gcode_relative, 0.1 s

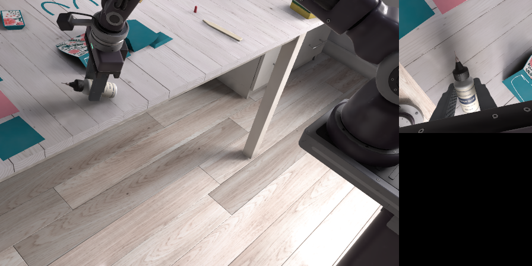R 630 141 38, 26 2 -97, 90 -38 23, 34. Camera 35 573 614, 41 -61 -67, -71 -68 18

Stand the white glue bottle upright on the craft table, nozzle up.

G91 G1 X1.3 Y0.5 Z1.9 A2.8 B-2.3 C-1.4 S31.6
